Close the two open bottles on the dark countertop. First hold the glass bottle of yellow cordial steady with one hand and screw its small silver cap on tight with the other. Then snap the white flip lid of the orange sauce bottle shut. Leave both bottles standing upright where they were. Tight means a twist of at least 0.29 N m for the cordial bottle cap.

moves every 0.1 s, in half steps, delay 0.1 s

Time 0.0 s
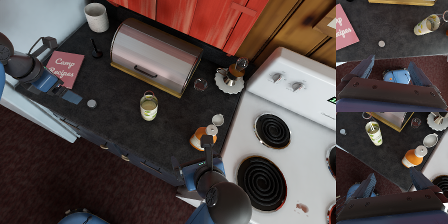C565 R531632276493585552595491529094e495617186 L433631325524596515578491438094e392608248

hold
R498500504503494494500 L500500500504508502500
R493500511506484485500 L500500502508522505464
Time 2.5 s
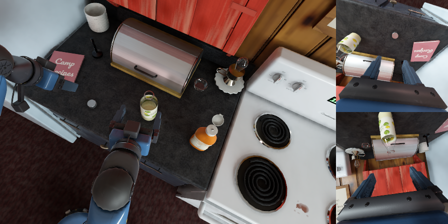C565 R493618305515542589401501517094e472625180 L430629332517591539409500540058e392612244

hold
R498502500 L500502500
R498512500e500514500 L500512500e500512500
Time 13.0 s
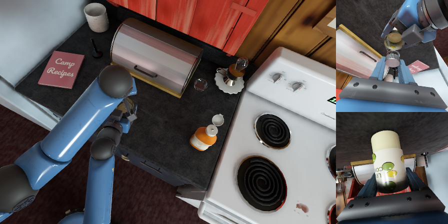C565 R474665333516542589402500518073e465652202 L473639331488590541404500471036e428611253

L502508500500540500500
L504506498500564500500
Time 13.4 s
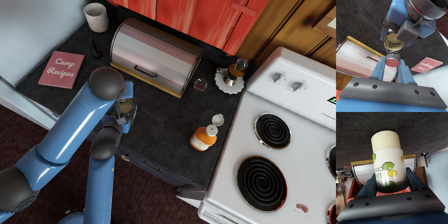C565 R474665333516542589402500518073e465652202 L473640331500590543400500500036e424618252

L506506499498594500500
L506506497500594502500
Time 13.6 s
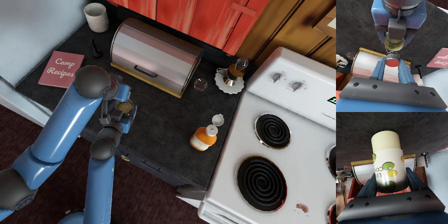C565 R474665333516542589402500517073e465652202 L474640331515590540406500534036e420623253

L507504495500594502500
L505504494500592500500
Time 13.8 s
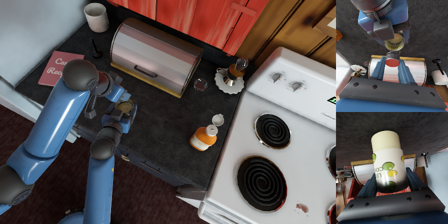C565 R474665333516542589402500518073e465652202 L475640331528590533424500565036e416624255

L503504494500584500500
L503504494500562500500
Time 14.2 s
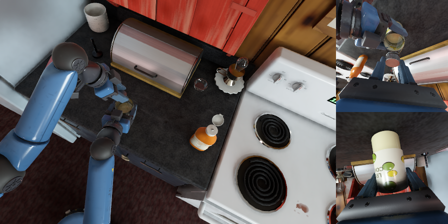C565 R474665333516542589402500518073e465652202 L475640330541590511474500597036e412618261

hold
hold
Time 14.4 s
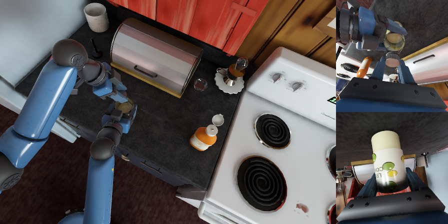C565 R474665333516542589402500518073e465652202 L475640330542590508482500598036e412617262

hold
hold
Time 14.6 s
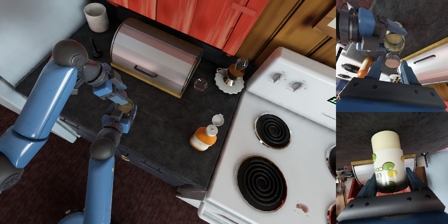C565 R474665333516542589402500518073e465652202 L475640329542590508482500598052e412617262

L500498500500496500500
L500498502500484500500
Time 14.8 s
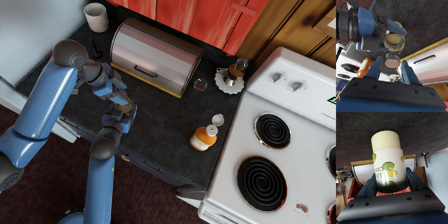C565 R474665333516542589402500518073e465652202 L475640330542590508482500598052e412617262

L500500502500468500500
L498500502500444500500
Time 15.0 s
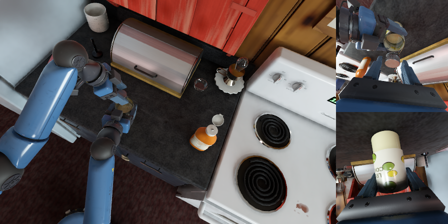C565 R474665333516542589402500518073e465652202 L475640330542590510477500597052e412618261

L498500504500424500500
L497500506500412500500
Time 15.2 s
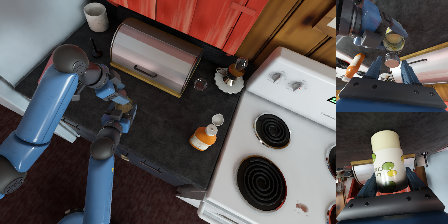C565 R474665333516542589402500518073e465652202 L475640330539590518458500591052e413621259

L495498506500408500500
L494498503500406500500
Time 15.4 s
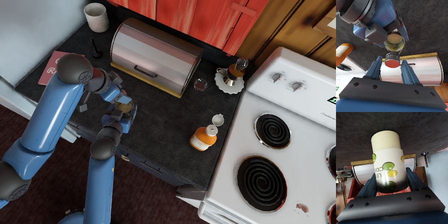C565 R474665333516542589402500518073e465652202 L475640331531590530431500572052e415624256

L494498501500406500500
L494498501500408500500
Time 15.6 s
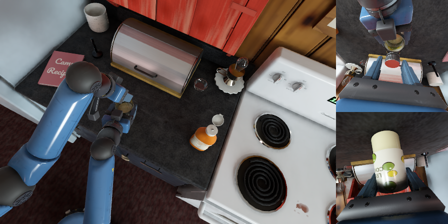C565 R474665333516542589402500518073e465652202 L474640331518591538410500543052e419624253

L494498499500412500500
L494498499500430500500
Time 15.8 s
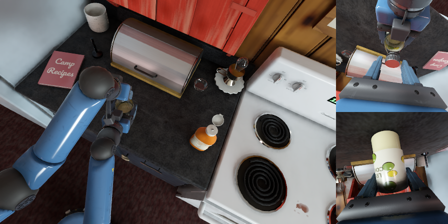C565 R474665333516542589402500518073e465652202 L474640332504591542400500509052e423620252

L496498498500454500500
L496498498500476500500
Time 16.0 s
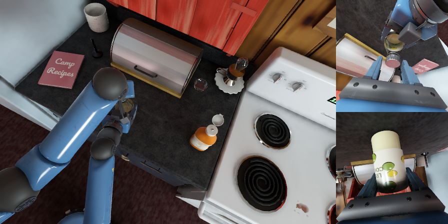C565 R474665333516542589402500518073e465652202 L473640332492591542402500481052e426614252

L498498500500492500460
L500500500500500500460
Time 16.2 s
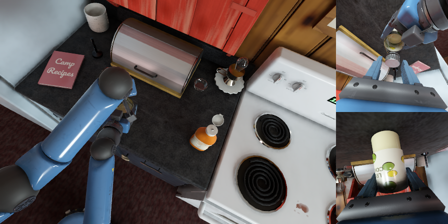C565 R474665333516542589402500518073e465652202 L473640331488591541404500471052e427612252

L500500500500500500460
hold
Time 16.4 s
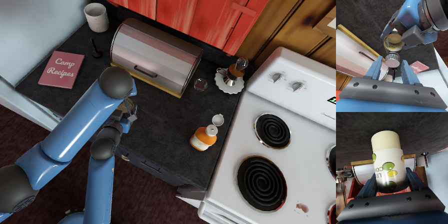C565 R474665333516542589402500518073e465652202 L472640331487591541404500470052e428611252

L500498500500500500460
hold
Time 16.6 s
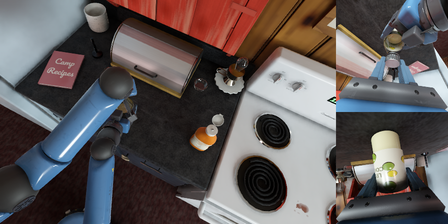C565 R474665333516542589402500518073e465652202 L473640331487591540405500470037e428611252

L500498500500504500500
L500498500500516500500
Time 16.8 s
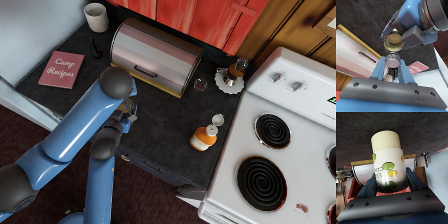C565 R474665333516542589402500518073e465652202 L473640331487591540405500470036e428611252

L502498500500530500500
L504498500500556500500
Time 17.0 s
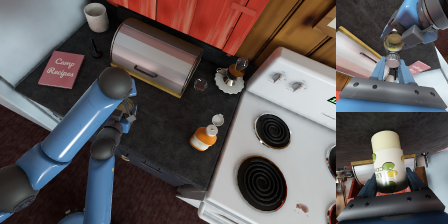C565 R474665333516542589402500518073e465652202 L473640331489591541403500475036e427613252

L506498499500578500500
L506498499500588500500
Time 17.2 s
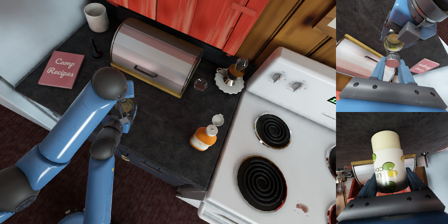C565 R474665333516542589402500518073e465652202 L473640332498591542400500495036e425617252

L506498497500592500500
L506500497500594500500
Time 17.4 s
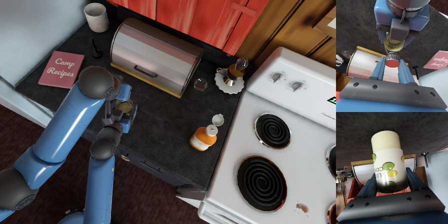C565 R474665333516542589402500518073e465652202 L474640332512591541404500528036e421622253

L505500494500594500500
L505498494500592500500
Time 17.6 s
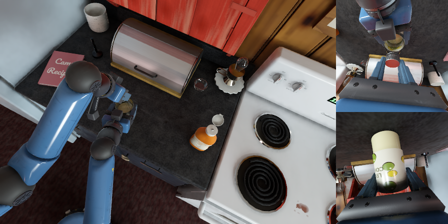C565 R474665333516542589402500518073e465652202 L475640331525591534420500560036e417624255

L505498494500586500500
L503498494500568500500
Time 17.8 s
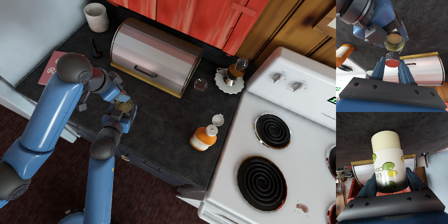C565 R474665333516542589402500518073e465652202 L475640331536591523446500584036e414622258

L501498494500548500500
L500498496500526500500
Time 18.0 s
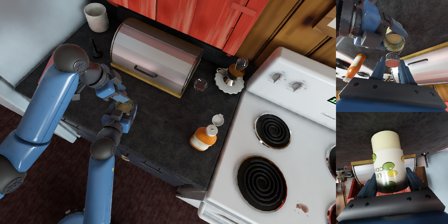C565 R474665333516542589402500518073e465652202 L475640330541591513470500596036e413619261

L500498498500508500516
hold
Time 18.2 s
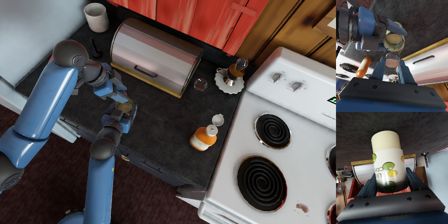C565 R474665333516542589402500518073e465652202 L475640330542591508481500598036e412617262

hold
hold
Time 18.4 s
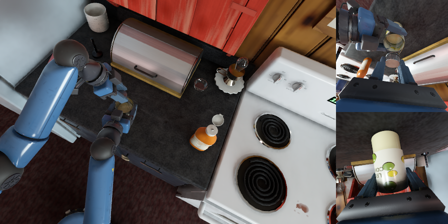C565 R474665333516542589402500518073e465652201 L476640330542591508482500598040e412617262

L498500500
hold
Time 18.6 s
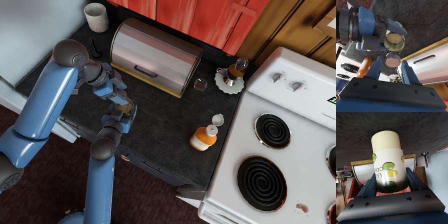C565 R474665333516542589402500518073e465652202 L476640330542591508482500598052e412617262

hold
hold
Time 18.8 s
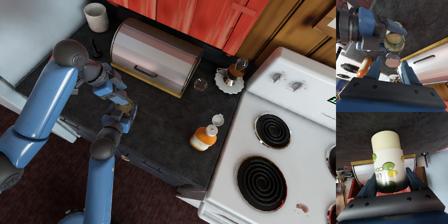C565 R474665333516542589402500518073e465652202 L476640330542591508482500598052e412617262

L500500500500486500500
L500500502500468500500
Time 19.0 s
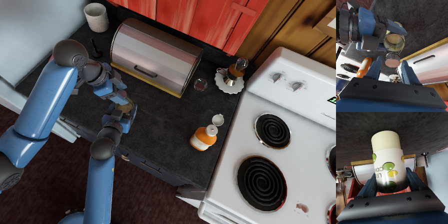C565 R474665333516542589402500518073e465652202 L475640330542591508482500598052e412617262

L498500504500444500500
L495500506500422500500
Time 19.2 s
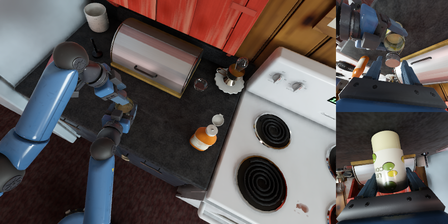C565 R474665333516542589402500518073e465652202 L475640330540591513470500595052e413619260

L498500504500412500500
L496498504500408500500
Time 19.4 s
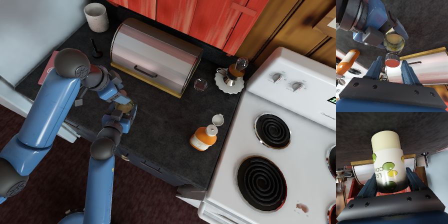C565 R474665333516542589402500518073e465652202 L475640331535591524444500583052e414623257

L494500503500406500500
L494500503500406500500
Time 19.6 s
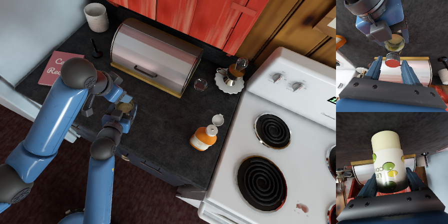C565 R474665333516542589402500518073e465652202 L474640331525591534419500558052e417624254

L494498501500408500500
L494498499500412500500
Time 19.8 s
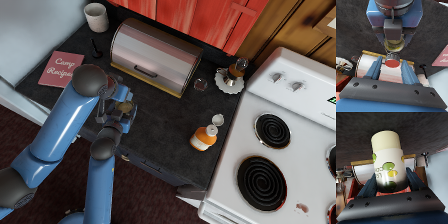C565 R474665333516542589402500518073e465652202 L474640332511591541404500526052e421622253

L494498499500430500500
L496498498500454500500
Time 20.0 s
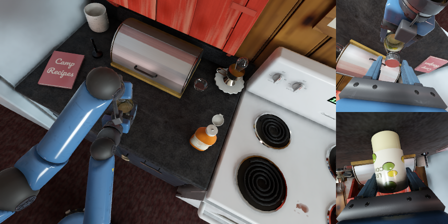C565 R474665333516542589402500518073e465652202 L473640332497591542400500492052e425617252

L496500498500476500500
L498500500500492500460
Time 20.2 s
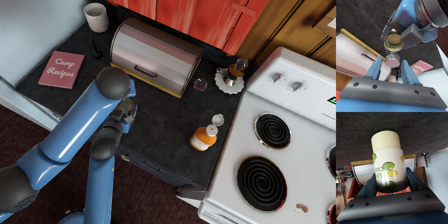C565 R474665333516542589402500518073e465652202 L473640331489591541404500474052e427613252

L500500500500500500460
L500498500500500500460
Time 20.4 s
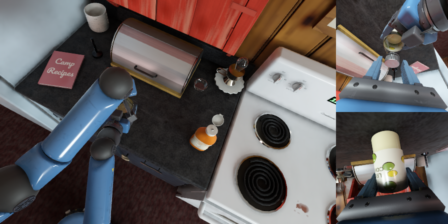C565 R474665333516542589402500518073e465652202 L472640331487591540405500470052e427612252

L500498500500500500460
L500498500500500500463
